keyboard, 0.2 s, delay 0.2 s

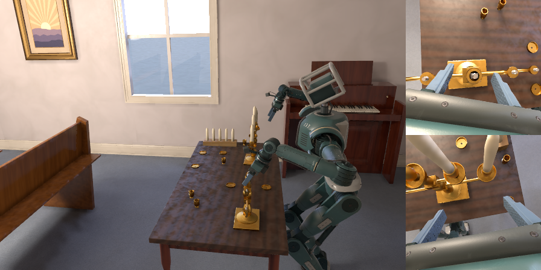R 440 649 2107, -41 91 7, 18 0 98, 110. L 187 704 1320, -45 87 21, 42 0 91, 72. Base. Camera 930, -1 34 94, 100 3 0

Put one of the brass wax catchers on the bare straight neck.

L> d8 r4 s4 e1 l1
